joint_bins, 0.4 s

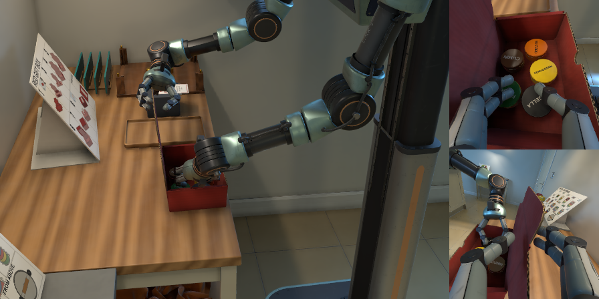R joints 22 13 53 90 -88 -32, 533 -136 205, 12 97 -22, 95 -5 29, 29, tips 0 -24 145, 12 23 147, -12 22 147. L joints 7 -9 65 38 -68 -16, 457 -3 46, 12 -70 -70, -99 -1 -15, 32, tips 0 25 145, 12 -25 147, -12 -24 147. Torso joints 915. Base. Camera 571 1205 834, -14 -86 -50, -99 16 0

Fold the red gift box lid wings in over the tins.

120 128 142 130 131 53 0 128 146 119 128 114 122 128 114 122 128 128 128 128 128 128 82 128 129 128 128 128 128 128 128 128 128 128 128 128
